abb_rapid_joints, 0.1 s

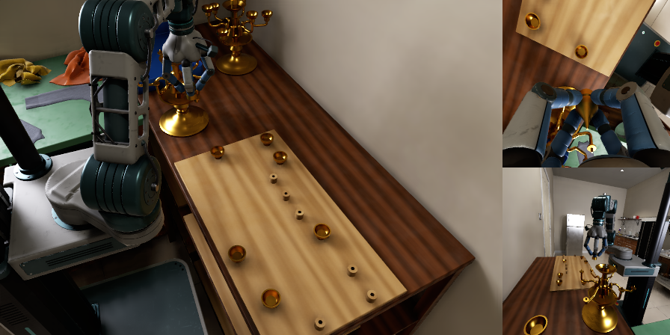R joints 52 -112 21 84 0 75 -107, 371 227 256, 0 0 -100, -97 23 0, 24, tips 0 -21 156, 22 0 156, 0 22 157, -21 0 157. Torso joints 591. Base. Camera 223 -656 853, 24 65 -72, 94 -35 -1
MoveAbsJ [51.9,-111.8,21.1,83.6,0.4,75.4,-107.5], vmax, fine, tool0;
g_MoveTo 24.5;
Set_thumb [0.0,-21.2,155.6];
Set_index [22.1,0.0,156.0];
Set_middle [0.0,22.2,157.1];
Set_ring [-21.5,0.0,156.6];
Set_torso [591.3];
Set_base [0.0,0.0,0.0];

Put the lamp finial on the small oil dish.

MoveAbsJ [40.8,-105.8,24.3,74.5,0.6,81.2,-115.0], vmax, fine, tool0;
g_MoveTo 9.6;
Set_thumb [0.0,5.0,139.4];
Set_index [-18.5,0.0,125.3];
Set_middle [0.0,-21.5,123.3];
Set_ring [20.5,0.0,124.7];
Set_base [-0.1,0.0,0.0];
